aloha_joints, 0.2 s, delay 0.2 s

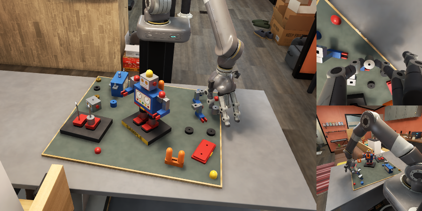R joints -28 44 1 91 -15 52 -19, 594 287 75, 0 0 -100, 83 56 0, 24, tips 0 -25 175, 30 100 174, 0 23 178, -30 105 172. Torso joints 788. Base. Camera 1499 43 752, -80 -1 -60, -4 100 5
[-0.482, 0.775, 0.016, 1.584, -0.256, 0.909, -0.330, 0.16, 0.000, -0.025, 0.175, 0.030, 0.100, 0.174, 0.000, 0.023, 0.178, -0.030, 0.105, 0.172, 0.788, 0.000, 0.000, 0.000]

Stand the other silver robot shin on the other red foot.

[-0.383, 0.591, 0.016, 1.710, -0.274, 0.981, -0.451, 0.06, 0.000, -0.012, 0.171, 0.030, 0.096, 0.176, 0.000, 0.004, 0.171, -0.030, 0.109, 0.169, 0.788, 0.000, 0.000, 0.001]
